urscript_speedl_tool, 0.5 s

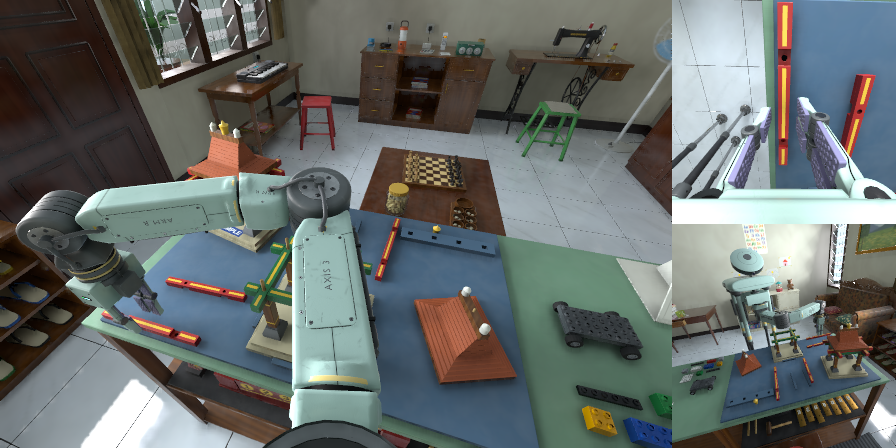R -386 504 297, 0 100 0, 26 0 96, 32. Base. Camera 567, 0 66 75, 100 0 0

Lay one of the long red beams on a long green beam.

speedl(in_tool([0.003, -0.001, 0.009, 0.00, 0.00, -0.02]), a=5)
rq_move(186)
set_base([0.000, 0.000, 0.000])
